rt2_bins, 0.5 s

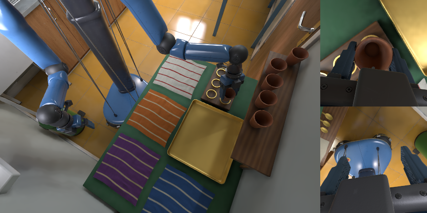R 428 -170 81, 0 0 -100, 0 -100 0, 94. L 474 594 86, 34 1 -94, 2 -100 0, 60. Base. Camera 727 216 796, -38 3 -92, 27 96 -8

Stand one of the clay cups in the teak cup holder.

0 128 128 128 128 128 128 0 127 128 118 128 128 127 105 128 128 128
